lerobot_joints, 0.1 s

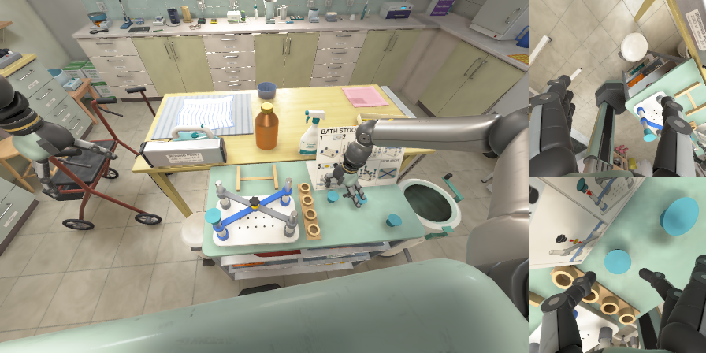R joints 93 55 -125 93 -57 0 -94, 499 -389 88, 0 0 -100, -76 -66 0, 63, tips 0 -42 145, 23 103 129, 0 39 147, -23 102 130. L joints 136 55 -137 95 -81 24 -107, 517 428 365, -1 0 -100, 65 -76 -1, 126, tips 0 76 145, 23 -74 147, 0 -74 147, -23 -74 147. Torso joints 843. Base. Camera 128 -12 761, 59 -10 -80, -16 -99 0
{"right_j1.pos": 92.9, "right_j2.pos": 55.4, "right_j3.pos": -124.9, "right_j4.pos": 93.3, "right_j5.pos": -57.5, "right_j6.pos": -0.4, "right_j7.pos": -93.6, "right_grip.pos": 50, "right_thumb_x.pos": 0.0, "right_thumb_y.pos": -41.5, "right_thumb_z.pos": 144.8, "right_index_x.pos": 23.0, "right_index_y.pos": 103.0, "right_index_z.pos": 128.7, "right_middle_x.pos": 0.0, "right_middle_y.pos": 39.4, "right_middle_z.pos": 146.8, "right_ring_x.pos": -23.0, "right_ring_y.pos": 102.2, "right_ring_z.pos": 129.6, "left_j1.pos": 136.1, "left_j2.pos": 54.9, "left_j3.pos": -136.9, "left_j4.pos": 95.5, "left_j5.pos": -81.3, "left_j6.pos": 23.6, "left_j7.pos": -107.3, "left_grip.pos": 100, "left_thumb_x.pos": 0.0, "left_thumb_y.pos": 75.7, "left_thumb_z.pos": 144.9, "left_index_x.pos": 23.0, "left_index_y.pos": -74.0, "left_index_z.pos": 146.6, "left_middle_x.pos": 0.0, "left_middle_y.pos": -74.0, "left_middle_z.pos": 146.6, "left_ring_x.pos": -23.0, "left_ring_y.pos": -74.0, "left_ring_z.pos": 146.6, "t1.pos": 843.3, "forward.pos": 0.0, "left.pos": 0.0, "turn_left.pos": 0.0}

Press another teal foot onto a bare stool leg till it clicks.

{"right_j1.pos": 92.1, "right_j2.pos": 55.1, "right_j3.pos": -125.0, "right_j4.pos": 92.6, "right_j5.pos": -56.8, "right_j6.pos": -0.5, "right_j7.pos": -93.9, "right_grip.pos": 51, "right_thumb_x.pos": 0.0, "right_thumb_y.pos": -41.5, "right_thumb_z.pos": 144.3, "right_index_x.pos": 23.0, "right_index_y.pos": 102.9, "right_index_z.pos": 128.8, "right_middle_x.pos": 0.0, "right_middle_y.pos": 39.8, "right_middle_z.pos": 146.8, "right_ring_x.pos": -23.0, "right_ring_y.pos": 101.5, "right_ring_z.pos": 130.3, "left_j1.pos": 136.0, "left_j2.pos": 54.9, "left_j3.pos": -136.9, "left_j4.pos": 95.4, "left_j5.pos": -81.3, "left_j6.pos": 23.6, "left_j7.pos": -107.3, "left_grip.pos": 100, "left_thumb_x.pos": 0.0, "left_thumb_y.pos": 75.7, "left_thumb_z.pos": 144.9, "left_index_x.pos": 23.0, "left_index_y.pos": -74.0, "left_index_z.pos": 146.6, "left_middle_x.pos": 0.0, "left_middle_y.pos": -74.0, "left_middle_z.pos": 146.6, "left_ring_x.pos": -23.0, "left_ring_y.pos": -74.0, "left_ring_z.pos": 146.6, "t1.pos": 843.3, "forward.pos": -0.1, "left.pos": -0.1, "turn_left.pos": 0.0}
